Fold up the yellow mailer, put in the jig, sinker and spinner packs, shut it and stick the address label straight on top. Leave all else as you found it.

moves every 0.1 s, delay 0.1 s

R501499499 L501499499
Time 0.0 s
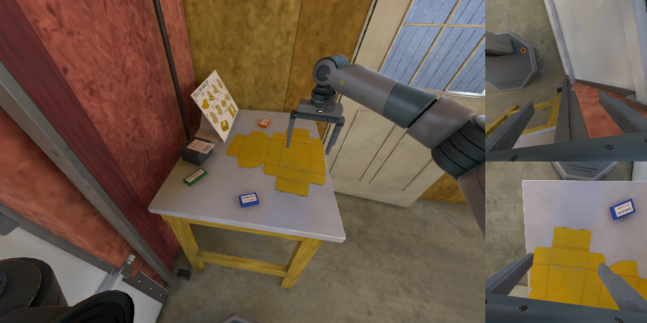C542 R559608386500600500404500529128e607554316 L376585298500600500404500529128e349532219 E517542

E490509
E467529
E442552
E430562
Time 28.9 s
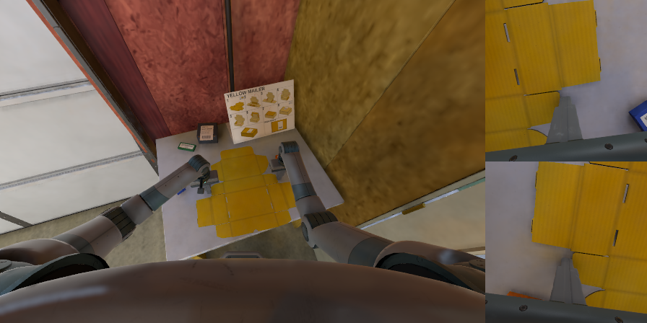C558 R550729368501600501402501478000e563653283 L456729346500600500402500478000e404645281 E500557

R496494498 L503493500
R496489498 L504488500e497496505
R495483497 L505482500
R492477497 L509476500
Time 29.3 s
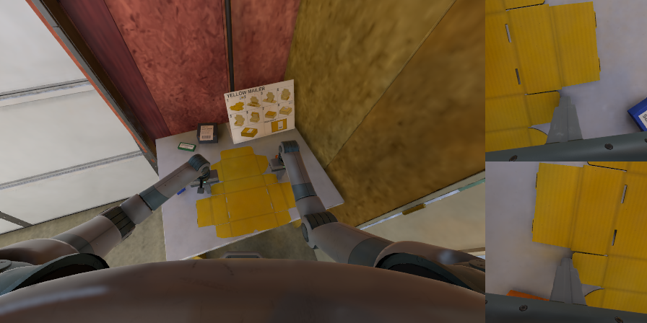C558 R550727367501600501402501478000e562653282 L456727346499600500402499478000e404645281 E500557

R490476496 L510475501
R496488498 L503486500
R504504500 L495503498500500499500
R509518501 L491517497
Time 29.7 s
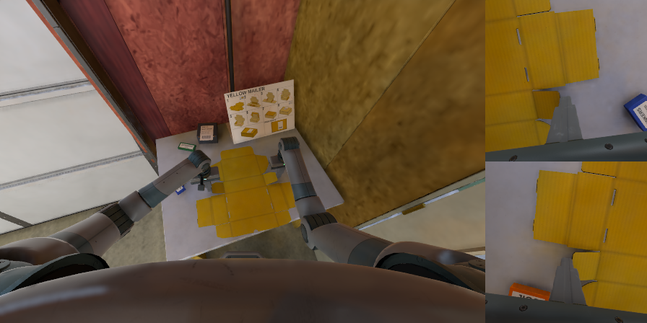C558 R549721367501600501402501478000e562653282 L458721346499600500402499478000e403644283 E500557

R508523501 L492523497
R502518500 L498518499
R496508498 L504508500
R493494497500500503500 L508494501501500497500
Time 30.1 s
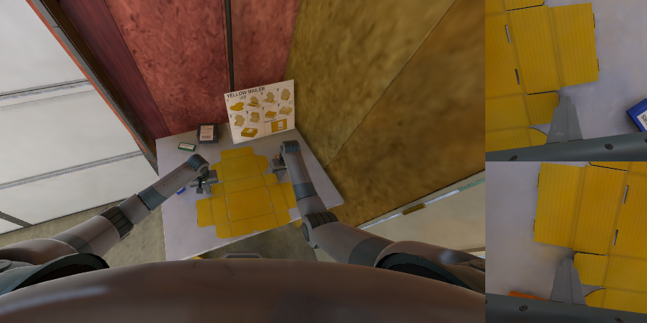C558 R551728367500600500402500478000e563653283 L456728345500600500402500478000e403645280 E500557

R491484497499500506500 L509483501502500494500
R487475496498500511500 L514474502503500489500
R480471495497500514500 L520470503503500486500
R473471493497500513500 L527470505503500487500
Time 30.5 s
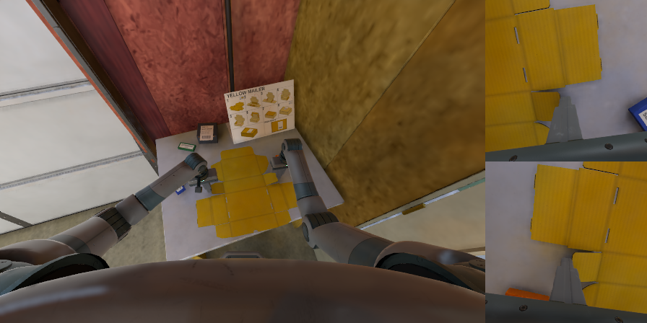C558 R548723367493600499403493478000e563653283 L458723346507600502403507478000e401644280 E500557

R467474492 L534473506502500491500
R462481491499500505500 L538480507501500495500
R463487491 L538487508
R463494491 L538494507
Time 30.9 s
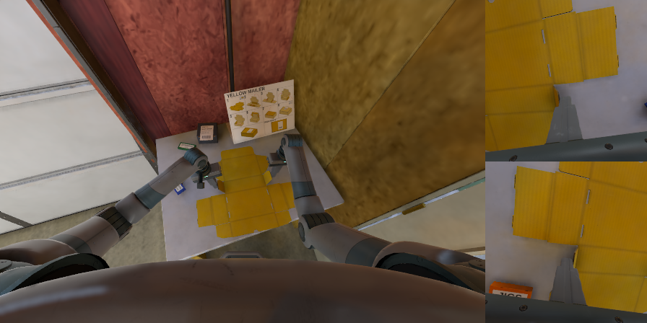C558 R538715364484599497404483479000e560653282 L469715349516599504404517478000e402644280 E500557

R465501491 L536501506
R466509492 L534509505
R470516493 L531515505
R473522494 L527521505e525503509
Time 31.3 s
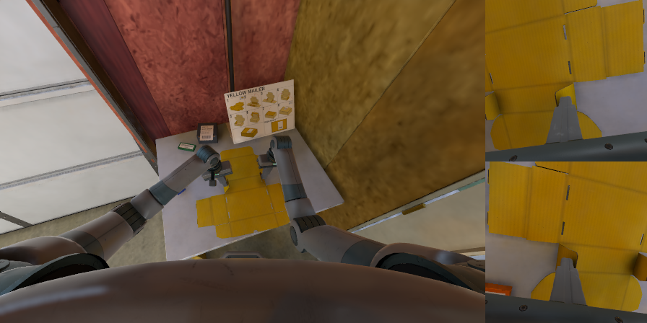C558 R526716362483599497404483479000e553653280 L480716351517599503404517478000e411646284 E500557

R479525494 L522525504
R485527495 L515527503
R490526496 L510526501
R495520498 L505520500
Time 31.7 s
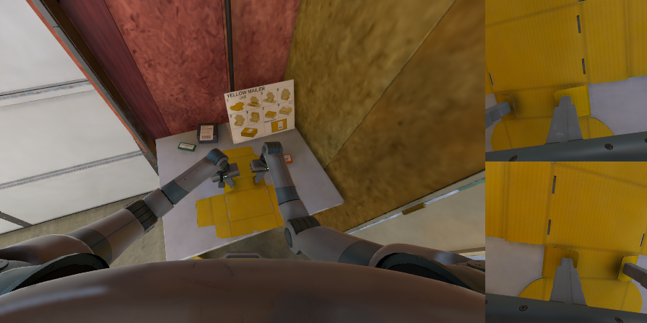C558 R519724360483599497404483479000e549653279 L487724353517599503404517478000e419647287 E500557

R498512499 L502512499
R500502499 L501501499
R503492500 L498491498
R511478501e502501500 L490477496
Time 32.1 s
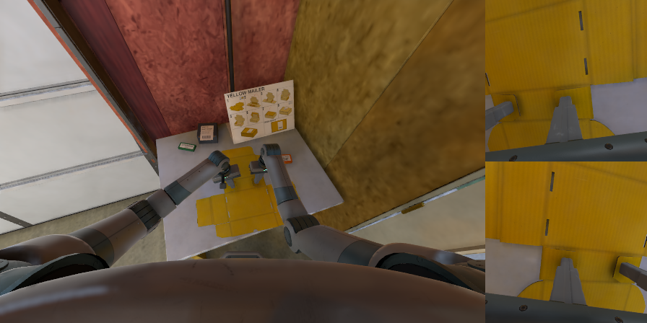C558 R519727361483599497404483479000e548653281 L487727354516599504404517478000e421647288 E500557

R521465503 L480464494
R532462504 L468462491
R539470505 L462470488
R538482502500500497500 L464482486499500503500
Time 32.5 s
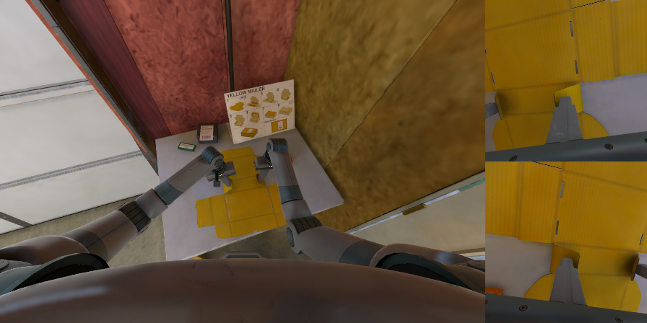C558 R526717361483599497404483479000e550654279 L481717351517599504404517478000e414646285 E500557

R535492497501500493500 L470492483498500507500
R536499486502500488500 L474499473497500512500
R541502475503500485500 L474502461497500515500
R541504462502500488500 L478504449498500512500
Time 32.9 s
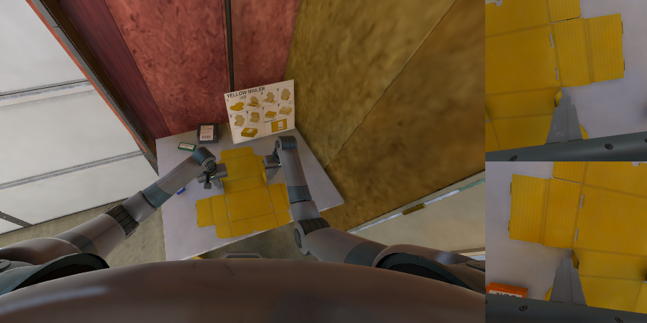C558 R538714360491600498403491479000e557654278 L471714344509600502403509478000e406645282 E500557

R537505452 L484505442e482505472
R533507446 L491507438499500503500
R531508445 L494508438
R529509445 L496508437
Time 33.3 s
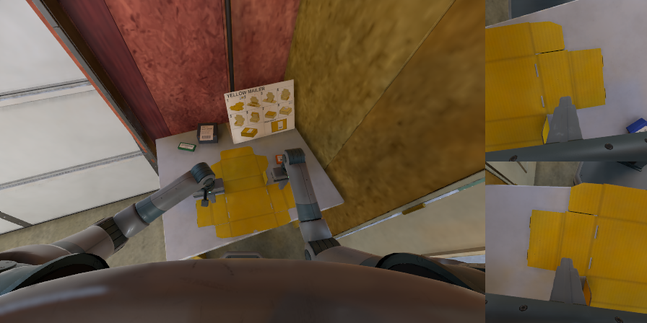C558 R550716346500600500402500479000e564659265 L466716327500600501402500478000e401647273 E500557

R530509445 L496509438
R528511445 L496511438
R527513448 L497514441
R520518457 L499518452e491502469
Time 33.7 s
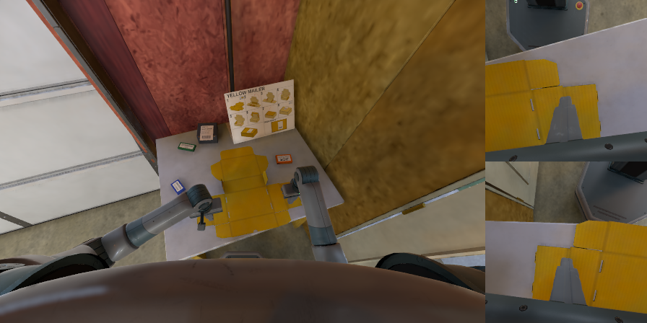C558 R560720328499600500402499479000e571661247 L464719306500600500402500478000e395649260 E500557

R514520469 L501520466
R506516482 L502516481
R502509492
hold
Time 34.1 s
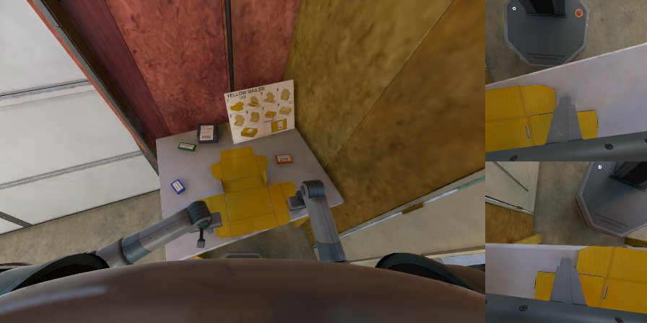C558 R564725319499600500402499478000e575661235 L464725296500600500402500478000e393649251 E500557

hold
hold
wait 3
R499500499 L499500500
hold
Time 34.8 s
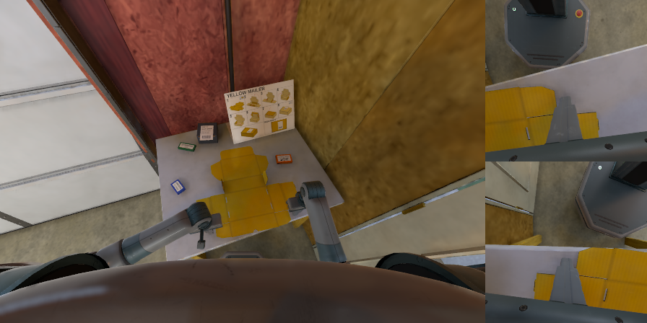C558 R564726318500600500402500479000e575661234 L465726295500600500402500478000e393649250 E500557

hold
R500499499
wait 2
R498505499 L503505499
R495510498501500499500 L506510500
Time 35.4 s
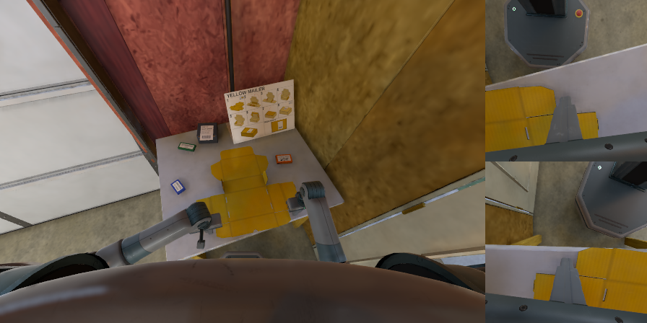C558 R564726318500600500402500479000e575661234 L464726296500600500402500478000e393649250 E500557

R492511497 L509511500
R492507496 L509507501
R493503497 L508503501
R492501497 L507501501
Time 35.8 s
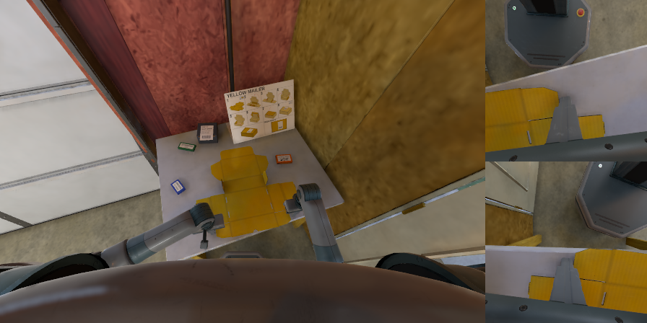C558 R562729318501600500402501479000e574661233 L467729296500600500402500478000e396651251 E500557

hold
R494500498 L505499500
R496498499 L504497500
R497494499 L504494500
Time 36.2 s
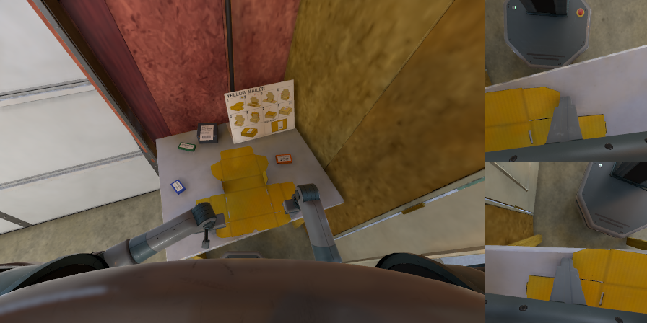C558 R561729317502600501402502479000e573661233 L467729296499600500402499478000e397651251 E500557

R496489499 L505488500
R495483498 L506482500
R492478497 L509477501
R490476497 L510476501
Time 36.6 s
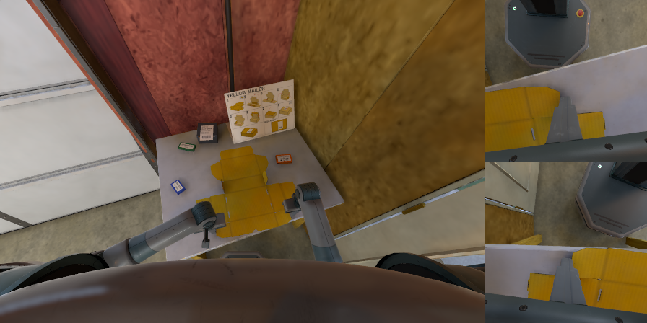C558 R561725317502600501402502479000e573661233 L468725296499600500402499478000e397651251 E500557

R497488498 L503488500
R505504501 L495504498
R509519501 L490518497
R508523501 L492523498e495498497
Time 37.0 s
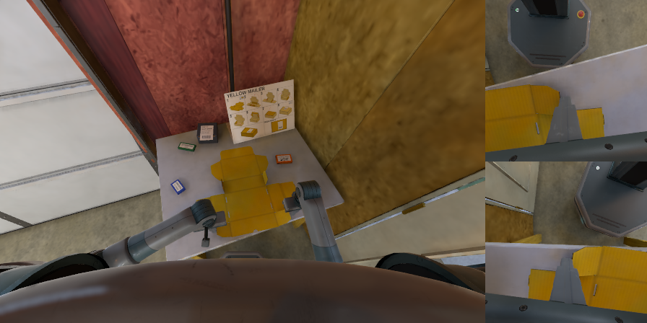C558 R560723317501600501402501478000e573661233 L468722296500600500402500478000e397651252 E500557

R502517499 L499518499
R496508498500500501500 L505508500
R493495498499500503500 L508495501501500497500
R491484498499499507500 L509484501502500494500
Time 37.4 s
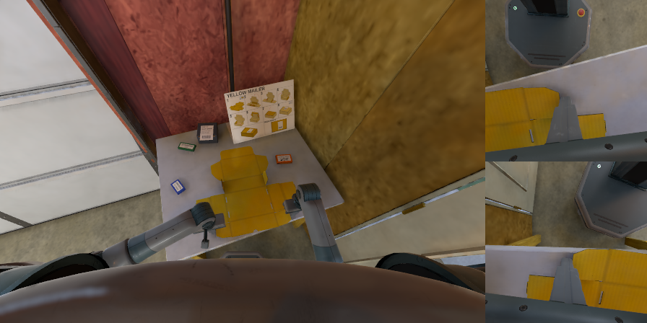C558 R561728317500600500402500479000e574661233 L468728296500600500402500478000e396651251 E500557

R486475497498499511500 L514475502503500489500
R481471495498500514500 L520470503503500486500
R473471493497500513500e488501502 L527470505503500487500
R467474492 L533473506502500491500
